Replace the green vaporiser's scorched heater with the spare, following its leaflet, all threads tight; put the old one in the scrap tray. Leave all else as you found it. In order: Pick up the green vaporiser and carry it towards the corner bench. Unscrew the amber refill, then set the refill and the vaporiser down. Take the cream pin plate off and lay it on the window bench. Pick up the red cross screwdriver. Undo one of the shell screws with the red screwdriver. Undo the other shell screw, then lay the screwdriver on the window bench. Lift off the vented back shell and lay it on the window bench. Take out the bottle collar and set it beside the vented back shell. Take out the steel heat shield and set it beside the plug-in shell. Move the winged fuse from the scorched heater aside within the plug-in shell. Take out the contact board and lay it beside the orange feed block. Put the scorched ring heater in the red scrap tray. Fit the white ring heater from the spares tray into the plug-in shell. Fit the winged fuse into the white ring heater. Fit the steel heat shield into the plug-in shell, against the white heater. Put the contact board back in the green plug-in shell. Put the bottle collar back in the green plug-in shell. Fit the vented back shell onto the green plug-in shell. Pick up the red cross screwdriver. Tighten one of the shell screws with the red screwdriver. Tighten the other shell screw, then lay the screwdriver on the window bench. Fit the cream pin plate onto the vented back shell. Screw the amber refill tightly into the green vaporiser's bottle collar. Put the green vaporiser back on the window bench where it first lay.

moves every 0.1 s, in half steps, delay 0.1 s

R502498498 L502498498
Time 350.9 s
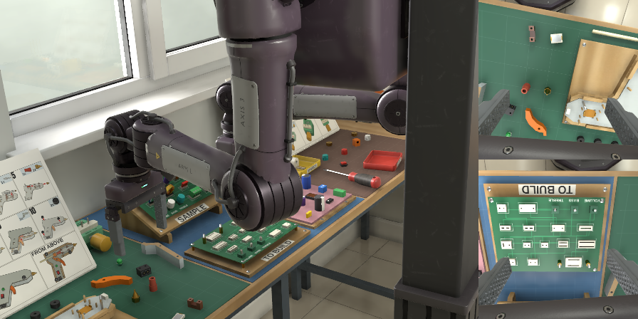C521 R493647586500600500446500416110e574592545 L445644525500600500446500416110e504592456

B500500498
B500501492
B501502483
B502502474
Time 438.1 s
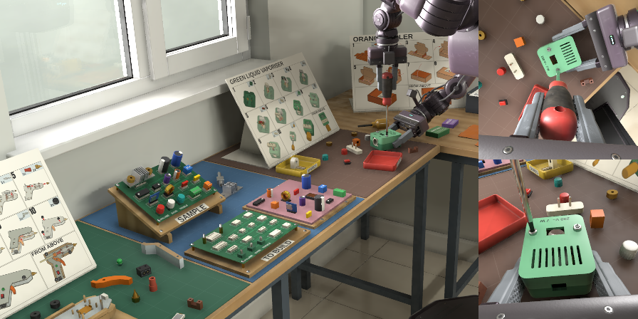C521 R607682744419544462458501591066e711589763 L606636738501600500597499476032e573528680

L502494496500606500500
L502494496500608500500
L502494496502608500500
L502494494502608500500
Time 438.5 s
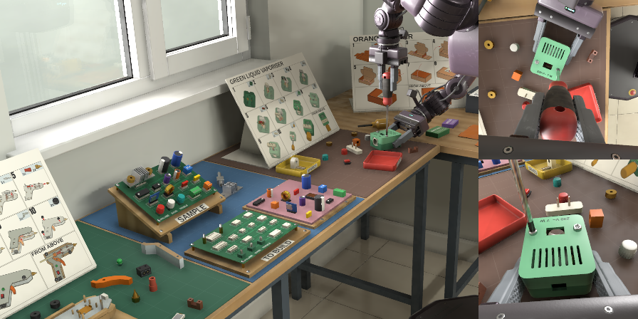C521 R607682744418544463459501591066e711589763 L606636738501600500550500413032e578523680

L502494494502608500500e520484502
L502494494502610502500e514490501
L500494494500610500500
L500494494500602500490
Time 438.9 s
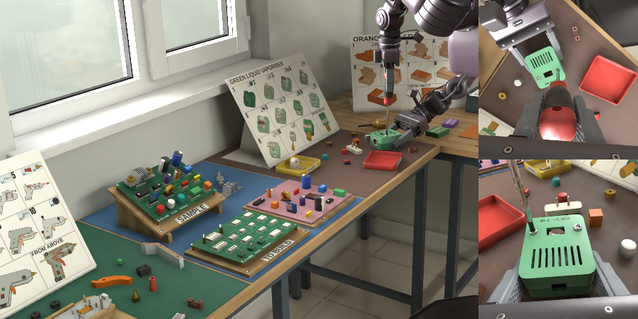C521 R607682745418544463459501591066e711589763 L607636737501600500481500402033e581520680

L500494494502566500490
L498496494500526500490
L498496496
hold
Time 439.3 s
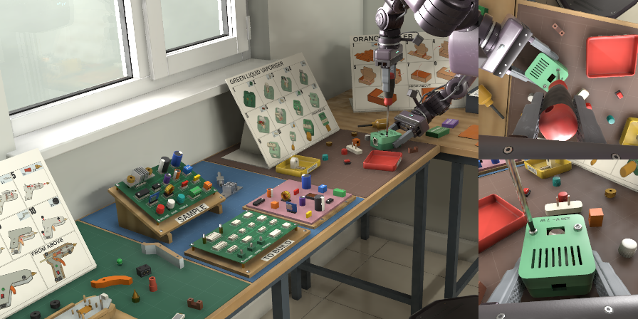C521 R607682744418544463459501591066e711589763 L607636737501600500446501416033e585517680

hold
hold
R502502496502496498510
R502502496502496498504
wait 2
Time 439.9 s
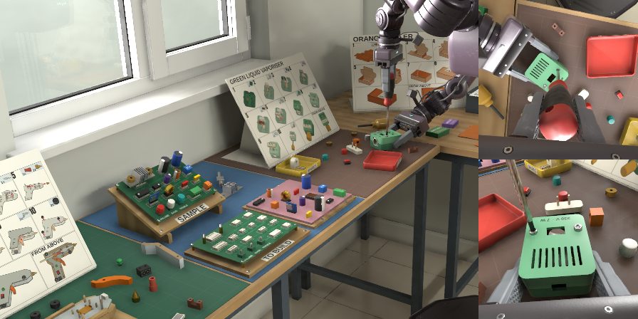C521 R608683744419545463459501591075e711589763 L607636737501600500445500416033e585517679

hold
hold
hold
hold
R500498498500500500460
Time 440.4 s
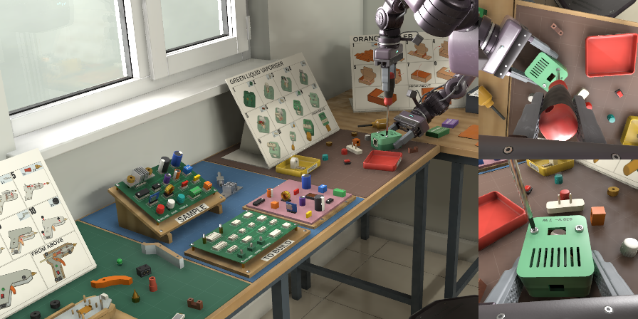C521 R608683744419545462457500591070e711589763 L607636737501600500445500417033e585517679

R500498498500500500460
R500498498500500500490
R500498498500500500490 L500498498
R498498496500500500490
hold
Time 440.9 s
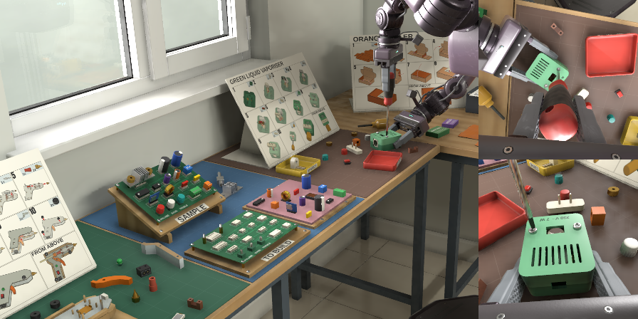C521 R608683744419545462457500590066e711589763 L607636737501600500445500417033e585517680

R500498498
hold
R500498498
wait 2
L498498494500502500500
L499498492
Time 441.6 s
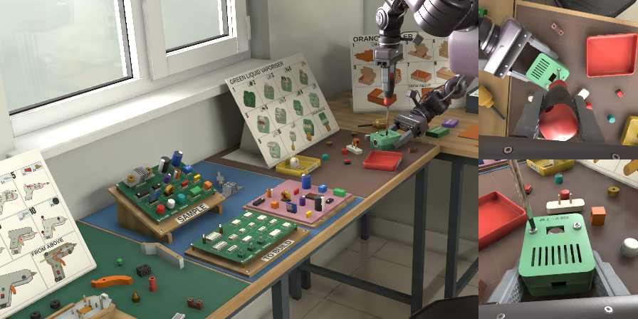C521 R607683744419545462457501590066e711589763 L607636736501600500444500417033e585517679

L498500494500502500500
L498502496
L500506498
L500508498500492500500
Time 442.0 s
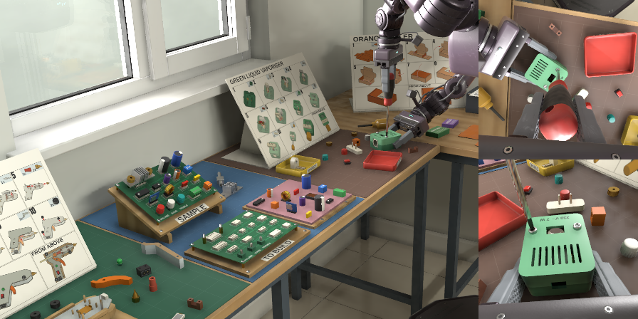C521 R607683744419545462457500590066e711589763 L606636736501600500444500417033e585517679

L500506498500456500500e477526506
L500506498500420500500e459540507
L498504500500402500500
L498504500500396500500
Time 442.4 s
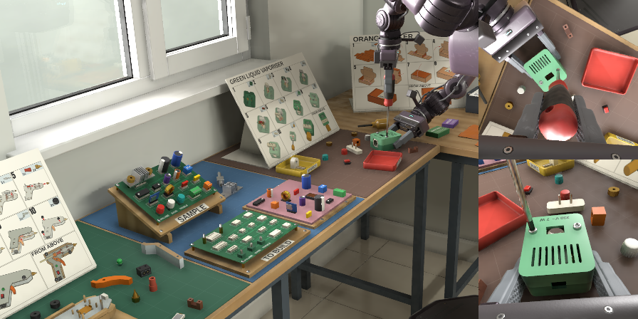C521 R607683744420545461457500590066e710589763 L607637737501600500491500400033e578522680

L498504500500394500500
L498504500500396500500
L496504500498394500500
L496504500500394500500
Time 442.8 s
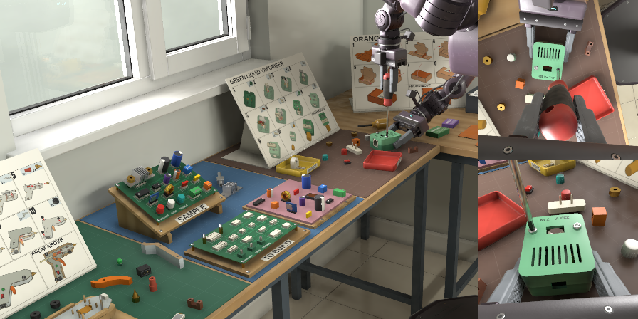C521 R607683744420545461456500590066e710589763 L606637737501600500563499423033e573529681

L494504498500394500500
L494504498500396500500
L494504498498396500500
L494504498498394500500e490526503
